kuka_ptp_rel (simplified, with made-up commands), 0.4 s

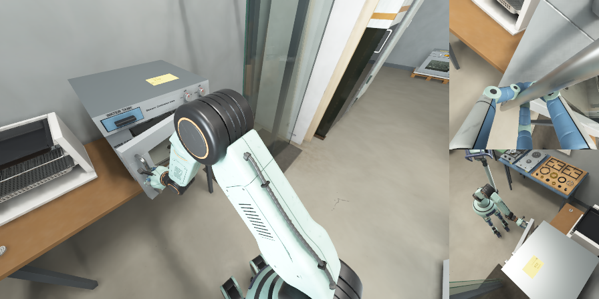R joints -17 32 116 -11 -37 91, 586 227 171, 78 38 -50, 45 -89 1, 0, tips 0 -6 144, 4 2 146, -4 4 145. Torso joints 241. Base. Head -32 44. Camera 45 167 753, 61 -38 -70, -53 -85 0

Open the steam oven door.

PTP_REL {A1 8.21, A2 -4.67, A3 11.93, A4 -18.93, A5 -8.45, A6 4.94}
GRIP(57.1)
